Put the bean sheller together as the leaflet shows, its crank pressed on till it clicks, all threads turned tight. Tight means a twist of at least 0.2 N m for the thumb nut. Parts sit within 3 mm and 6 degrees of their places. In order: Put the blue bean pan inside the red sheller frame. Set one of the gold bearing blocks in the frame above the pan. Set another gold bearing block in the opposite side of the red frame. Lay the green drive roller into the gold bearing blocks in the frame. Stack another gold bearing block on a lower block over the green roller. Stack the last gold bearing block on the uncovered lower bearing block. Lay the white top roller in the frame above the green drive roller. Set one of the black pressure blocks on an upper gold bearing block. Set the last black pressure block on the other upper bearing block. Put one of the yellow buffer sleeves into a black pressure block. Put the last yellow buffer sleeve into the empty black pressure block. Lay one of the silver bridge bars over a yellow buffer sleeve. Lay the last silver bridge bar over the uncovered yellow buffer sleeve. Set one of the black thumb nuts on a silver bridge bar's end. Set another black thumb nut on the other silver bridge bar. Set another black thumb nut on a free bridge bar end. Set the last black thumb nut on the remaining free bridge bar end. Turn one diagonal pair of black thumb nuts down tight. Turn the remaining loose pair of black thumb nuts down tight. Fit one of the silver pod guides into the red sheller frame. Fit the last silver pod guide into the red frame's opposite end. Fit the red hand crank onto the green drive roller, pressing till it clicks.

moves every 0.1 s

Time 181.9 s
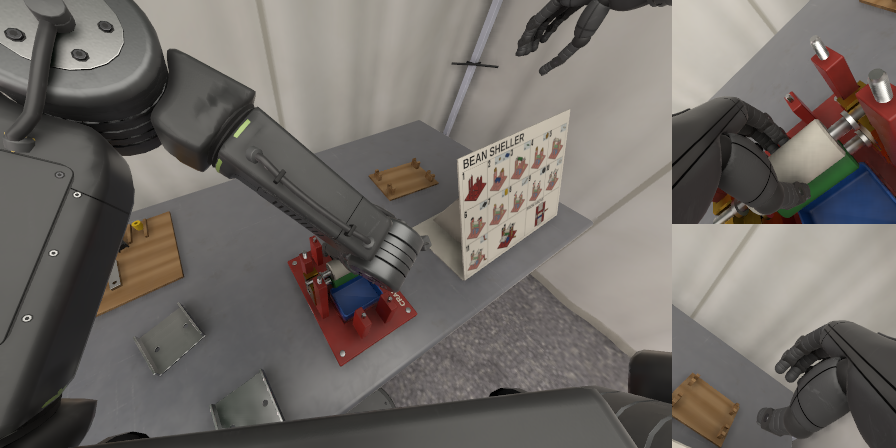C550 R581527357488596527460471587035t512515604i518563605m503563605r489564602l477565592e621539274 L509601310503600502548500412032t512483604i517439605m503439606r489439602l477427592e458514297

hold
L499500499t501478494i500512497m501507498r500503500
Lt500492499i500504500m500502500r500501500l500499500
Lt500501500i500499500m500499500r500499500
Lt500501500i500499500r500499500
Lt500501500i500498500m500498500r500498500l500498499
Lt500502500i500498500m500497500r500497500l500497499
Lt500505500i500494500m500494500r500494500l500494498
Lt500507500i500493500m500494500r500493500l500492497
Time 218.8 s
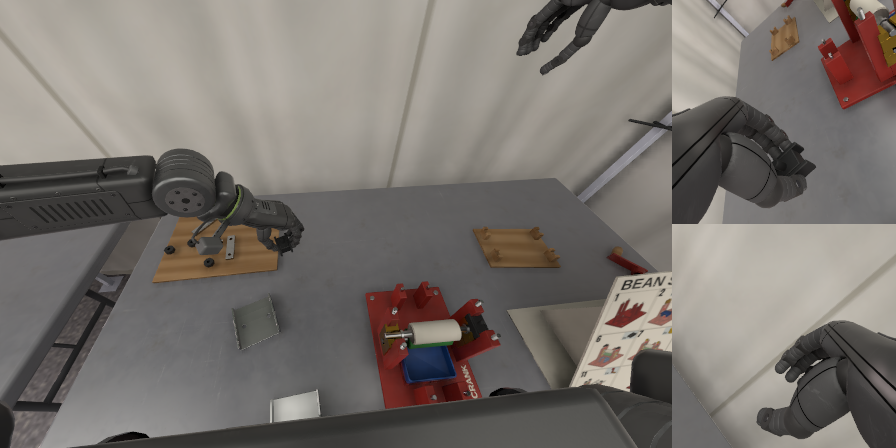C550 R582527357488596527460471587035t512515604i518563605m503563605r489564602l477565592e622538273 L477594315499600500407499464021t513476604i517443605m504443604r489444602l477445592e389539278

L561500456500513499500
L561500456500513499500
L561500456500513499500
L561499457500513499500e557490538
L561499457499513499500
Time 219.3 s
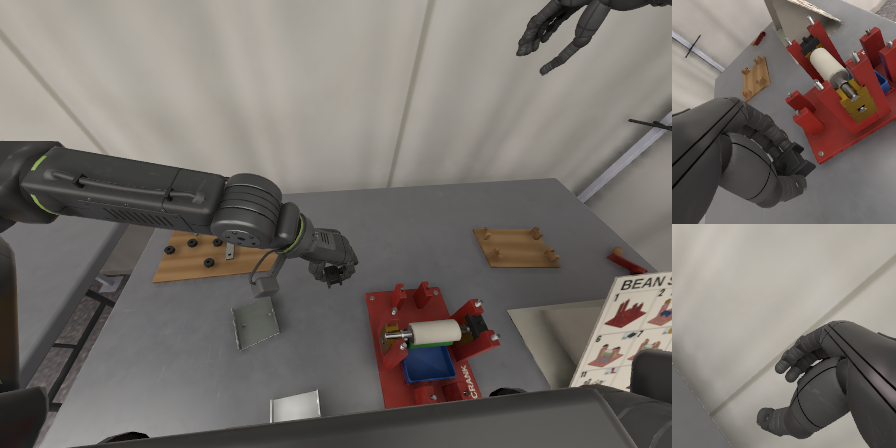C550 R582527357488596527460471587035t512515604i518563605m503563605r489564602l477565592e622538273 L503594297499600501401499483021t513476604i517443605m504443604r489444602l477445592e407536293

L561500457499513499500
L561502457500513499500
L558505459500512499500
L543517468500509499500t500487496m500503499r501502500
L526528480500506499500
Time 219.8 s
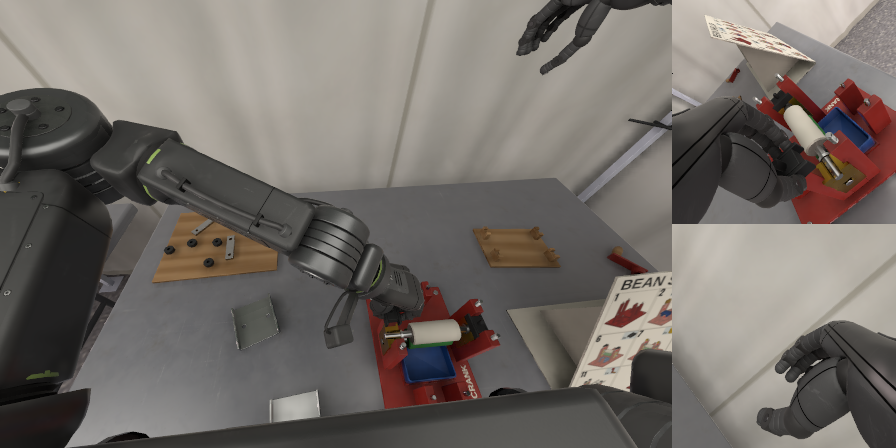C550 R582527357488596527460471587035t512515604i518563605m503563605r489564602l477565592e621538273 L526595281499600500400499500021t513476604i517443605m504443604r489444602l477445592e434535304

L511526491
L503516497
hold
hold
hold
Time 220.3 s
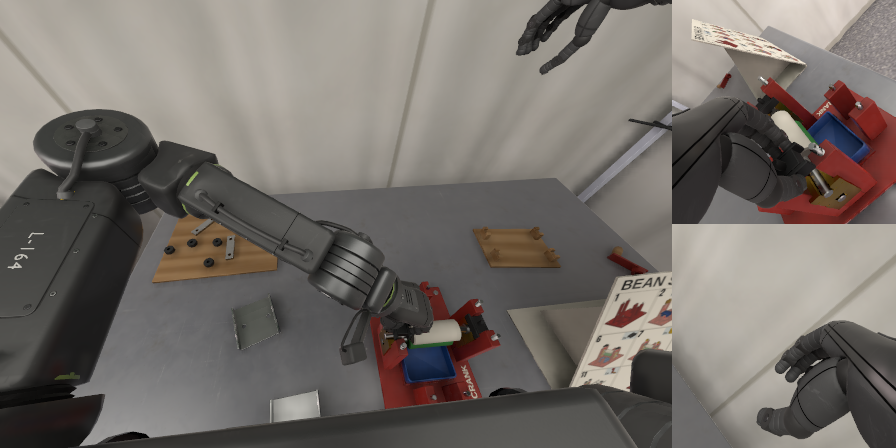C550 R581527357488596527460471587035t512515604i518563605m503563605r489564602l477565592e621538273 L529602278500600500400500503021t513476604i517443605m504443605r490444602l477445592e438540306

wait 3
L498500499
hold
L498500499
hold
hold
L498499498500498500500
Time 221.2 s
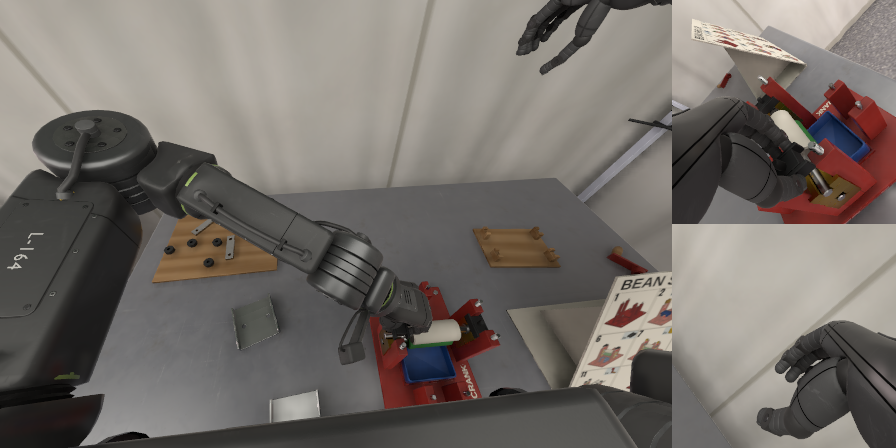C550 R581527357488596527460471587035t512515604i518563605m503563605r489564602l477565592e621538273 L529602279500600500400500502021t513476604i517443605m504443605r490444602l477445592e438540306

L498499497499497500500
hold
L499500498
L499504499
L499508499
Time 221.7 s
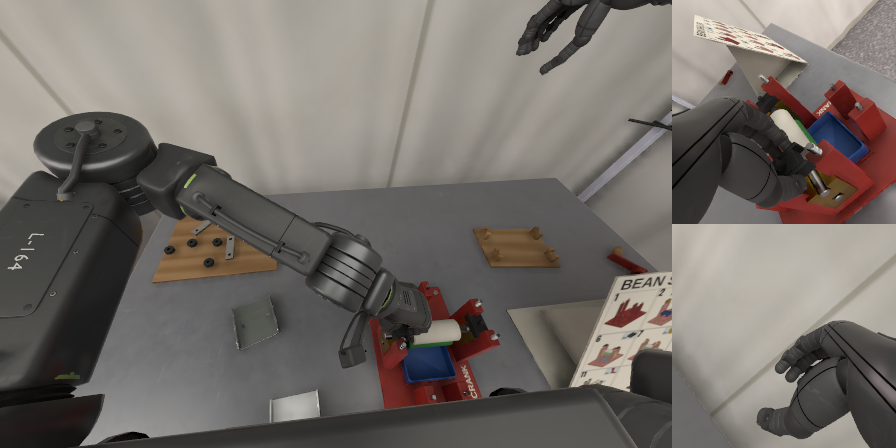C550 R581527357488596527460471587035t512515604i518563605m503563605r489564602l477565592e621538274 L529602278500600499400500500021t513476604i517443605m504443605r490444602l477445592e438541306

L499512499
L499516499e505509501
L499521499t501488497m500503500
L499525499
L498522498
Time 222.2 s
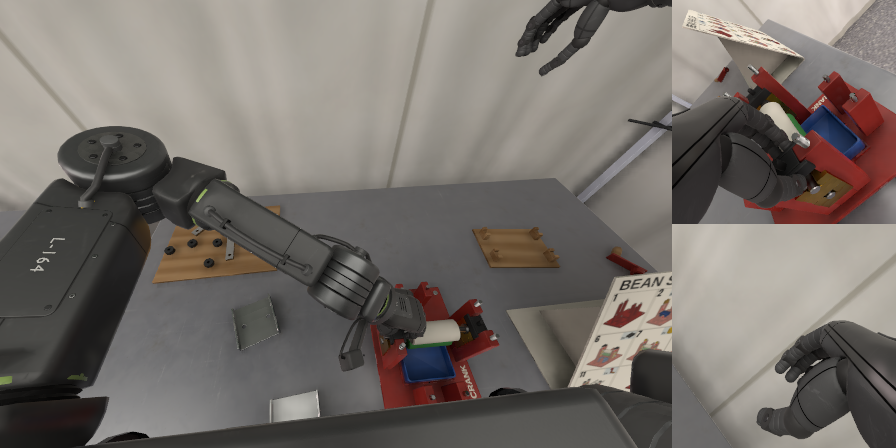C550 R581527357488596527460471587035t512515604i518563605m503563605r489564602l477565592e621539273 L529610278500600499400500500021t513476604i517442605m504443605r490444603l477445592e438546307

L498517498
hold
L499505499
hold
hold
hold
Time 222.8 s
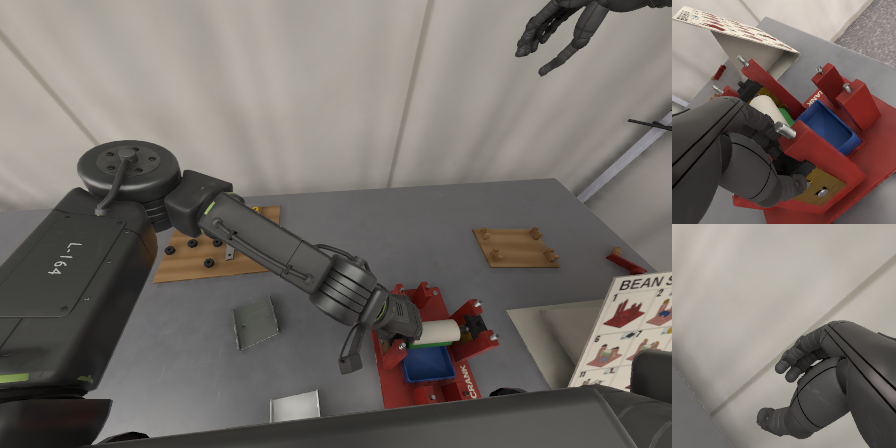C550 R581527358488596527460471587035t512515604i518563605m503563605r489564602l477565592e621539273 L529614278500600500400500500021t513476604i517442605m503443605r490444603l477445592e439550307

Lt501491497i500506498
Lt500497500i500502500m500501500r500501500
Lt500501500i500499500m500499500r500499500l500499500
Lt500501500i500498500m500498500r500498500l500498500
Lt500502500i500498500m500497501r500497500l500497500
Lt500502500i500498500m500497501r500497500l500497500
Lt500506500i500496500m500493501r500494500l500493500
Lm500492501l500492500
Li500498500m500491501
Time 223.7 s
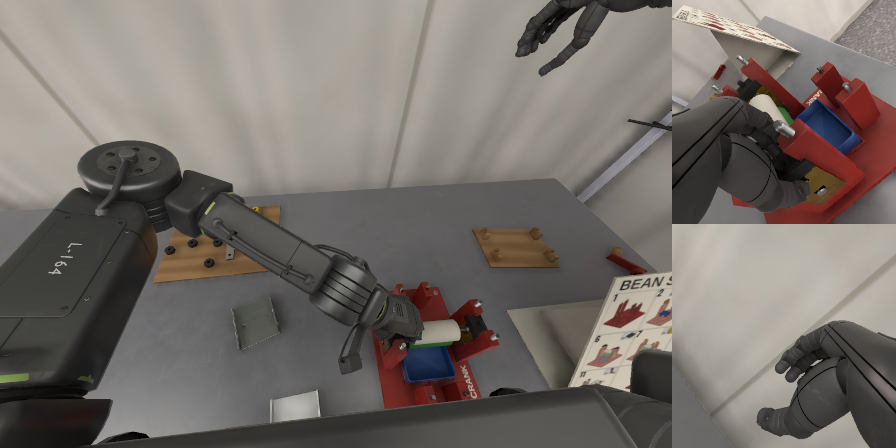C550 R581527358488596527460471587035t512515604i518563605m503563605r489564602l477565592e622539273 L529614278500600500400500500032t513483604i517437605m504439604r490437603l477437592e439550307

Lm500492502
L499497499t500501500r500500499
L499481499m500497501
L500462499
L500447499m500503500
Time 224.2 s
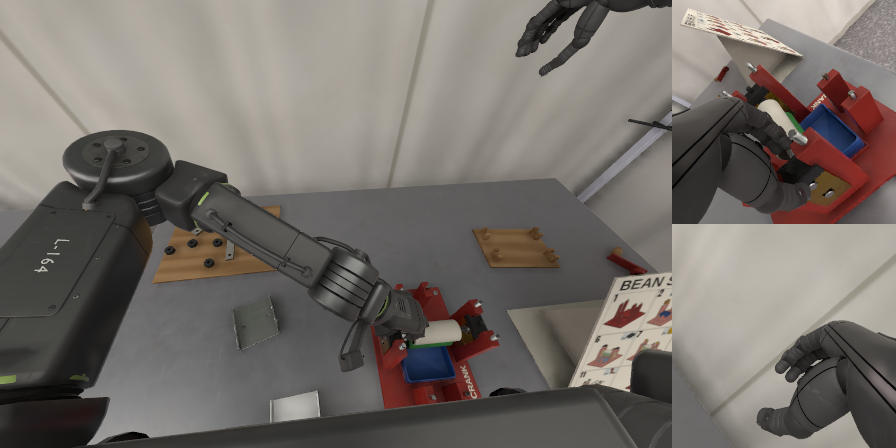C550 R582527357488596527460471587035t512515604i518563605m503563605r489564602l477565592e621539273 L529608278500600499400500500037t513484604i517437605m504432606r490436602l477435592e439546307

L499443498m500504499
L499457498
Lm500502500
Lm500501500
hold
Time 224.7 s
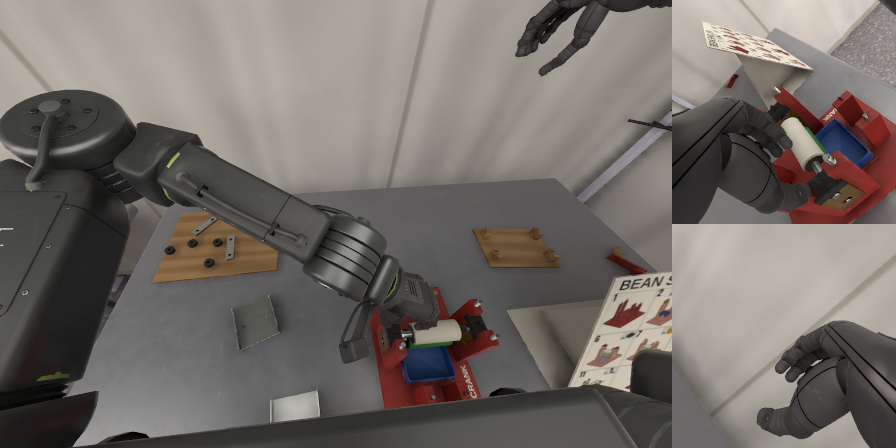C550 R581527358488596527460471587035t512515604i518563605m503563605r489564602l477565592e621539273 L529595278500600500400500500035t513484604i517437605m504436605r490436602l477435592e437535305

L499499499
hold
Lt500501500i500499500
Lt500507501i501493501m500496501r500505499l500501500
Lt500516501i502484501m500487501r500518490l502513497
Lt500522499i502478499m501479500r501528473l505529484
Lt500520498m502478500r502525460l505530469
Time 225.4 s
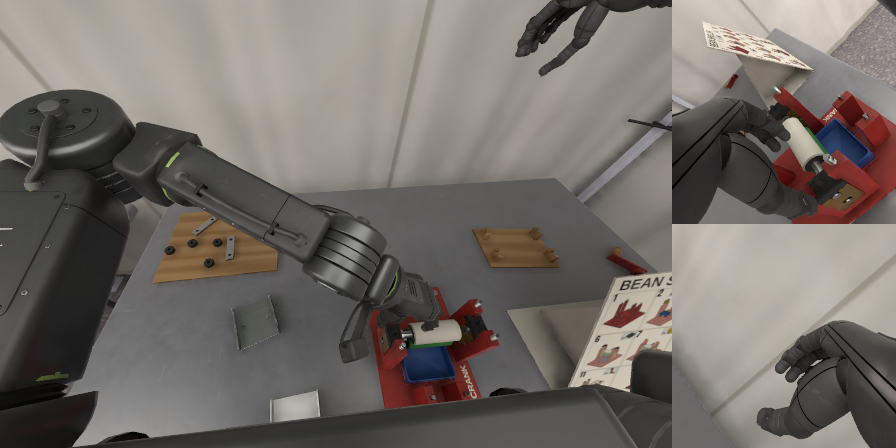C550 R581527357488596527460471587035t512515604i518563605m503563605r489564602l477565592e621539273 L529595278500600499400500500062t513498605i519422606m504425606r490454591l477450588e437535305

Li501489498m502485499r502512465l505518464
Lm501493499r501502480l502505476
Ll500500487
Lr500500498l500500496
L490500508500496500500t500491501i500508501m500505500l500500497
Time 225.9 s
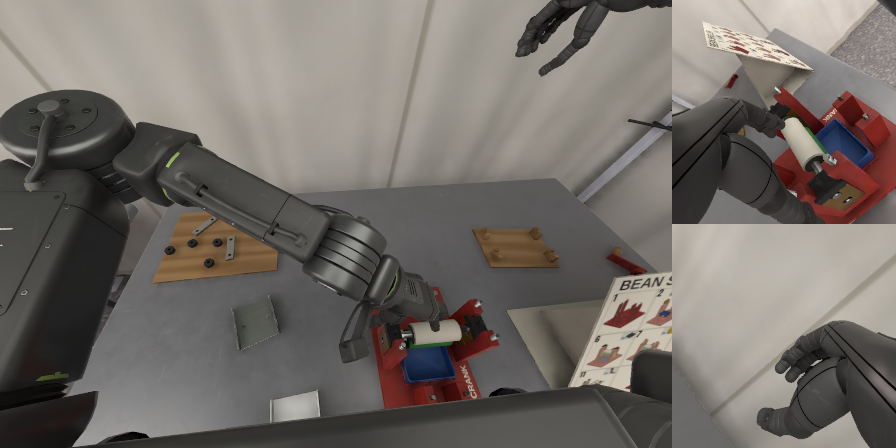C550 R581527357488596527460471587035t512515604i518563605m503563605r489564602l477565592e621539273 L529595278500600499400500500080t513510603i520411604m505410605r492466556l482467551e437535305

L474500523500490500500t500489501i500512501m500511500e468497492
L457500539500485500500t500488501i500512501m500512500
L447499547500481500500t500488500i500511500m500512500
L443499551501480501500t500488500i500511500m500512500
L443499551501479501500t500488500i500510500m500512500
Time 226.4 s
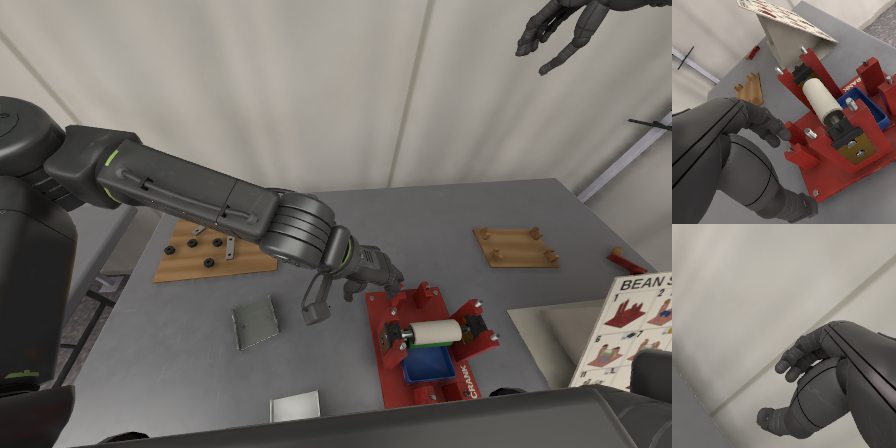C550 R581527357488596527460471587035t512515604i518563605m503563605r489564602l477565592e622538273 L515594292500600499402500481053t513493605i520428606m505426605r492467556l482468550e419535299

L443500552501480501500t500496500i500500499m500501500
L443500552500480501500t500492499i500502499m500503499r500499498l500499499
L443500552500480500500t500498500i500503500m500504500r500500499l500499500e459505470
L442500552500479500500t500497500i500504500m500504500e465504471
L443501552500479500500t500501500m500501500r500500501l500500501e469504473
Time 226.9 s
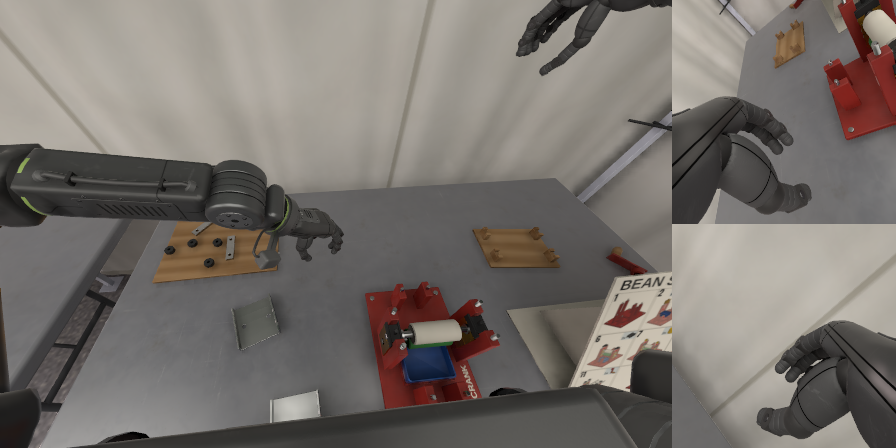C550 R582527357488596527460471587035t512515604i518563605m503563605r489564602l477565592e622538273 L493595313500600499411500455037t513485604i520435605m505435605r492466555l482467550e399537288

L443504551501479501500t500498500i500501500m500501500
L443507551501479501500t500501500
L443511551501479501500
L444515551500479501500
L445519550500479501500e493511494
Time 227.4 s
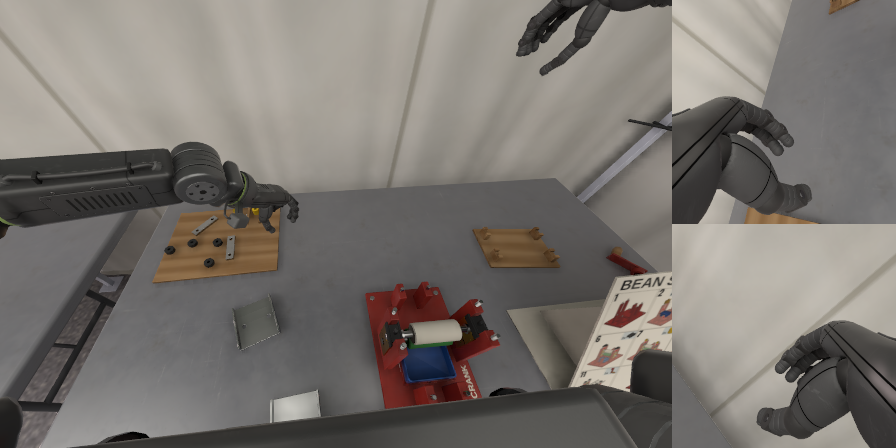C550 R582527357488596527460471587035t512515604i518563605m503563605r489564602l477565592e622538273 L471598334500600499427500432037t513485604i520436605m505435605r492466556l482467550e391541280

L446522550501479501500e496509497
L447525549501479501500
L447526549501479500500
L447527549501479501500
L447528549501480501500
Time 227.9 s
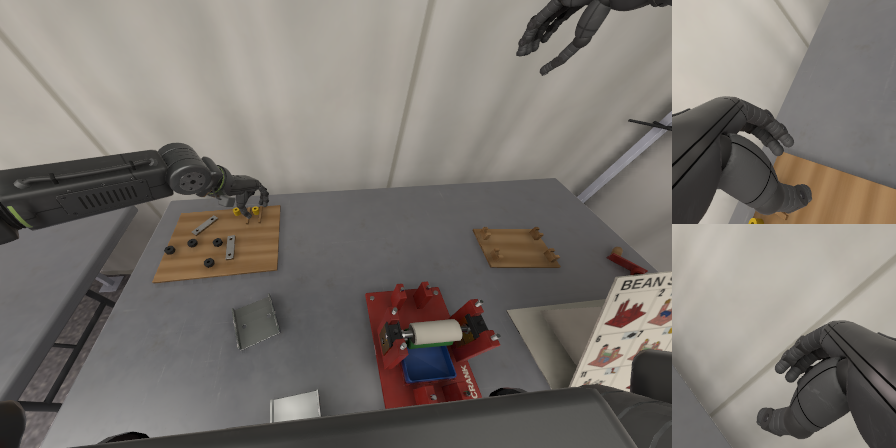C550 R582527357488596527460471587035t512515604i518563605m503563605r489564602l477565592e622538273 L450607354500600499449499414037t513485604i520436605m505436605r492466556l482467550e390545279

L448528549501480501500
L448527548501479500500e515515518
L449527548501479500500
L448527548501479501500
L449528549501480501500
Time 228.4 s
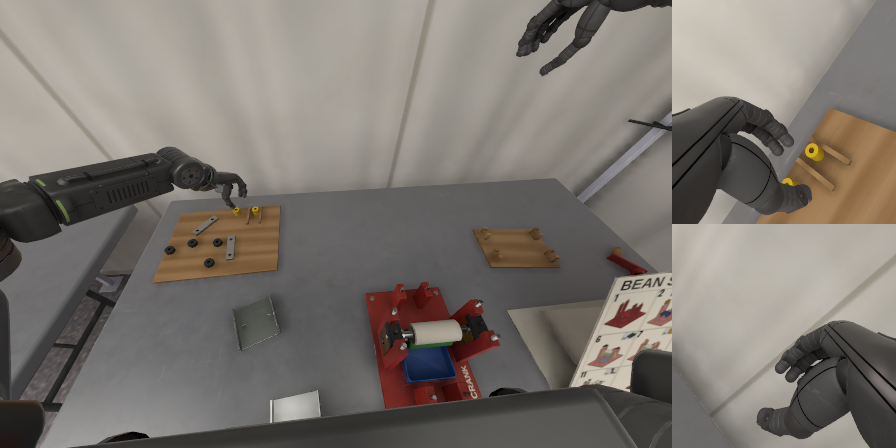C550 R582527357488596527460471587035t512515604i518563605m503563605r489564602l477565592e622539273 L429619374501600499475499403037t513485604i520436605m505436605r492466556l482467550e395552286

L457523541501483501500
L473515526
L488507512501494501500
hold
hold
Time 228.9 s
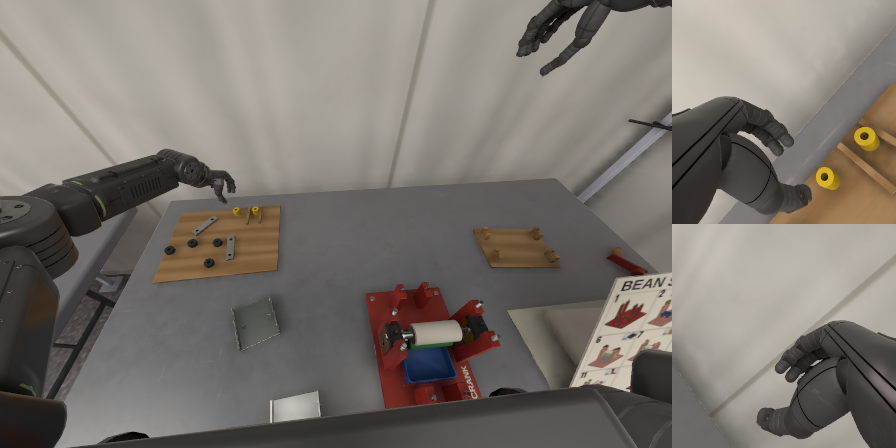C550 R582527357488596527460471587035t512515604i518563605m503563605r489564602l477565592e622539273 L418625385500600499490499400037t513485604i520436605m505436605r492466556l482467550e402558291

hold
L501515500501500500500
L502531501502500500500
L502542500
L502542500
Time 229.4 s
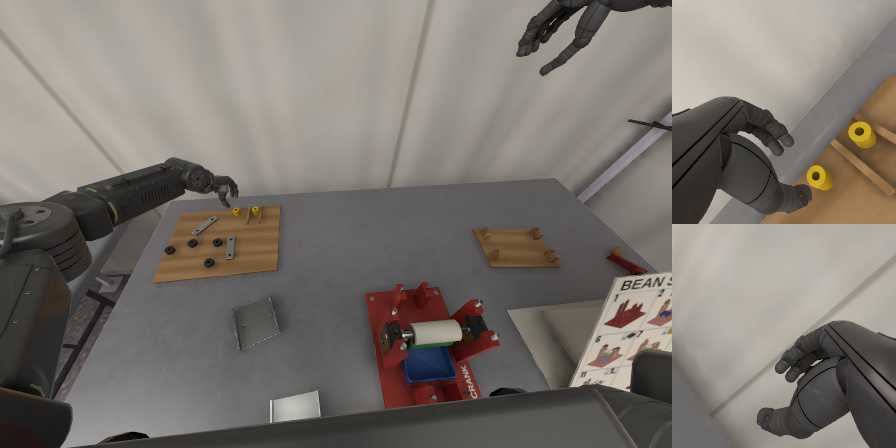C550 R582527357488596527460471587035t512515604i518563605m503563605r489564602l477565592e622539273 L418632385500600500491500400037t513485604i520436605m505436605r492466556l482467550e405563292

L501534499
L501525498
L500514498
hold
hold
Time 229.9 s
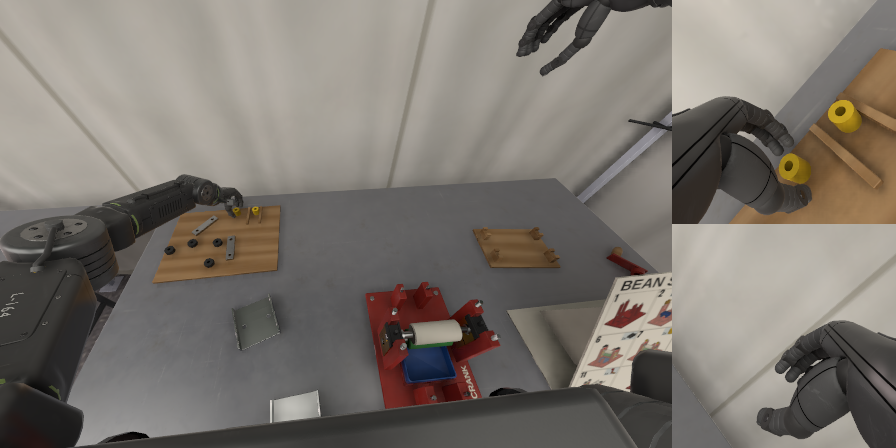C550 R582527357488596527460471587035t512515604i518563605m503563605r489564602l477565592e622539273 L419642385500600501491501400037t513485604i520436605m505436605r492466556l482467550e408569293

Lt500497500i500502500m500502500
Lt500495500i500505500m500505500
hold
Lt500496500i500504500m500505500
Lt500496500i500504500m500505500
